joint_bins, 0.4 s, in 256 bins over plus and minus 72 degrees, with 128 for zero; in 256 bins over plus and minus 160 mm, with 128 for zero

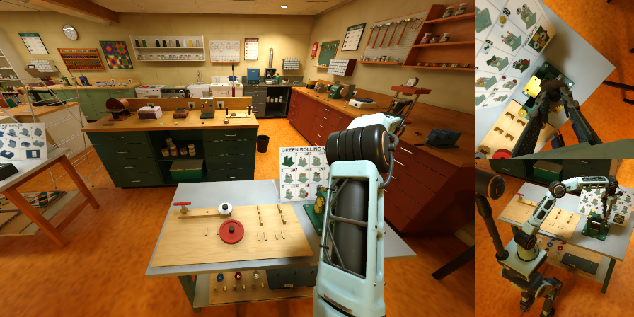R joints 9 47 -41 62 29 79 -18, 564 -313 214, 1 -1 -100, -47 -88 1, 27. Torso joints 340. Base. Camera 10 142 678, 84 8 -54, 9 -100 0

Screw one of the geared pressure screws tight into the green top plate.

122 133 113 128 139 132 203 32 128 128 128 128
